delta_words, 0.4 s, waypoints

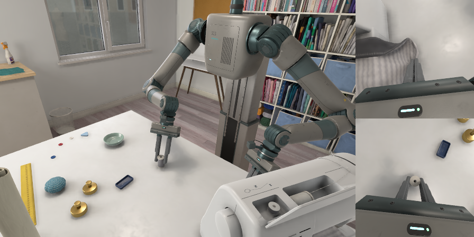R -65 617 754, -14 91 -40, -95 0 32, 32. L 274 638 585, -37 90 -20, -34 7 94, 2. Camera 654, 1 47 88, 100 -2 0

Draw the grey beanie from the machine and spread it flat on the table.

R left 5 up 40 away 3 cw 1 close 6 L left 19 up 12 away 35 tipaway 1 ccw 1 tipright 5 close 2
